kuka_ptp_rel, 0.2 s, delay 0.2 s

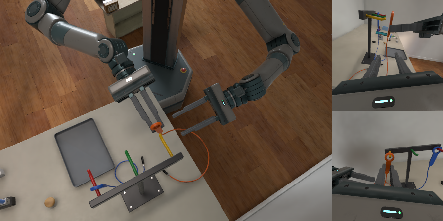R joints 71 7 -72 91 -151 39 57, 735 251 280, 59 76 -26, 72 -65 -26, 15. L joints 24 59 -17 108 98 -40 -12, 670 312 202, 65 -69 -31, -60 -72 35, 52. Torso joints 686. Camera 969 312 889, -43 -8 -90, -32 94 7

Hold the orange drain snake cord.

R: PTP_REL {A1 0.00, A2 -0.03, A3 0.01, A4 0.04, A5 -0.04, A6 0.06, A7 0.02}
R: GRIP(0.0)
L: PTP_REL {A1 6.52, A2 -2.39, A3 -4.26, A4 -1.72, A5 -4.54, A6 -6.18, A7 2.50}
